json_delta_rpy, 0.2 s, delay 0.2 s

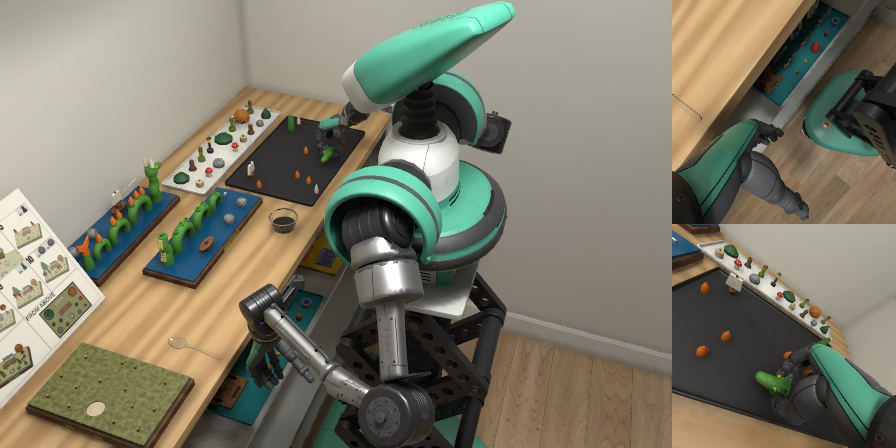R 385 -473 36, 4 -1 -100, 98 -18 4, 24, tips 14 26 124, 24 65 126, 6 65 125, -10 40 60, -21 39 55. L 181 268 -28, -61 10 -78, -74 26 61, 96, tips 15 12 123, 21 -106 124, 4 -106 125, -13 -107 122, -28 -104 102. Base. Camera -190 1032 1035, 27 -74 -62, -94 -35 1

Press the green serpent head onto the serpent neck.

{"right": {"position": {"x": 0.0, "y": 0.0, "z": 0.4}, "rotation": {"roll": 0.1, "pitch": 0.2, "yaw": 0.0}, "grip": 0.10, "ring": {"ring_x": 0.0, "ring_y": 0.4, "ring_z": -0.9}, "little": {"little_x": -0.5, "little_y": 1.0, "little_z": -1.3}}}
